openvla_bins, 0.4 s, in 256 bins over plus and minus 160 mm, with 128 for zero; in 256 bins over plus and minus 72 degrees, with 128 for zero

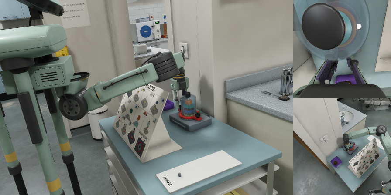R 184 38 1281, 12 94 32, -94 20 -26, 23. Base. Camera 547, -12 -94 -32

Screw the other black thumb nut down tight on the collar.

128 128 128 121 70 109 82 128 128 128
